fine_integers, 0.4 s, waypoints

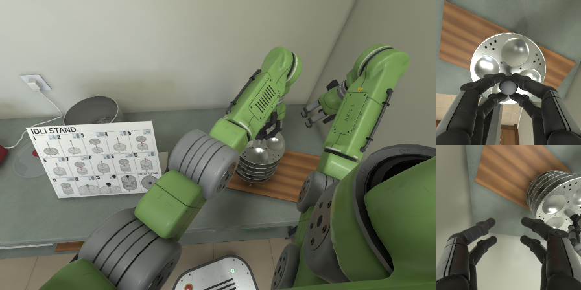R 432 -484 289, 30 -1 -95, 2 100 0, 44, tips 18 -30 147, 18 30 146, -18 30 146, -18 -30 146. L 458 -308 249, 0 0 -100, -18 -98 0, 9, tips 19 12 146, 18 -12 146, -18 -8 145, -18 10 145. Base. Camera 100 -27 796, 54 -18 -82, -32 -95 0
43185,-48386,28930,312,28375,-65,4359,1842,-2958,14689,1842,3002,14648,-1842,2958,14645,-1842,-2964,14629,45827,-30759,24883,31269,-2838,-33,860,1872,1233,14568,1842,-1227,14586,-1842,-844,14532,-1842,953,14499,0,0,0

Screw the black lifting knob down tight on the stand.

43216,-48416,28910,312,28371,-63,4343,1842,-2882,14685,1842,2934,14640,-1842,2963,14631,-1842,-2922,14620,45942,-30720,24691,26335,-17114,-54,0,1790,307,14169,1842,394,13915,-1842,328,14013,-1842,-142,14052,2,3,-2
